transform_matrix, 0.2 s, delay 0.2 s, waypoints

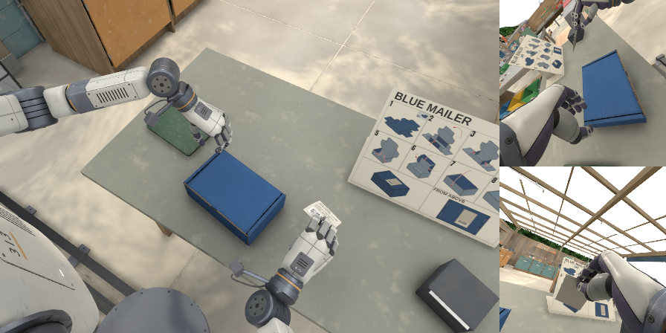R 527 -236 963, 88 21 -43, 46 -14 88, 0, tips 15 42 123, 20 52 125, 3 53 125, -12 51 120, -27 50 110. L 528 111 929, -1 2 -100, -35 93 2, 34, tips 15 -22 124, 21 -71 125, 4 -71 125, -12 -72 121, -27 -74 109. Base. Camera 227 -311 1656, 38 35 -86, 67 -74 -1
right matrix: -0.128 0.462 0.877 0.527 0.967 -0.138 0.213 -0.236 0.219 0.876 -0.430 0.963; gripper: 0.000; thumb: 0.015 0.042 0.123; index: 0.020 0.052 0.125; middle: 0.003 0.053 0.125; ring: -0.012 0.051 0.120; little: -0.027 0.050 0.110
left matrix: -0.935 -0.354 -0.009 0.528 -0.354 0.935 0.023 0.111 0.000 0.024 -1.000 0.929; gripper: 0.034; thumb: 0.015 -0.022 0.124; index: 0.021 -0.071 0.125; middle: 0.004 -0.071 0.125; ring: -0.012 -0.072 0.121; little: -0.027 -0.074 0.109
base: 0.000 0.000 0.000

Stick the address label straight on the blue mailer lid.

right matrix: -0.112 0.459 0.881 0.506 0.975 -0.122 0.188 -0.123 0.194 0.880 -0.434 0.962; thumb: 0.015 0.057 0.117; index: 0.020 0.041 0.120; middle: 0.004 0.046 0.122; little: -0.027 0.050 0.109
left matrix: -0.933 -0.359 -0.006 0.527 -0.359 0.933 0.027 0.111 -0.004 0.027 -1.000 0.929; thumb: 0.015 -0.023 0.124; index: 0.021 -0.072 0.125; middle: 0.004 -0.071 0.126
base: 0.000 -0.001 0.000
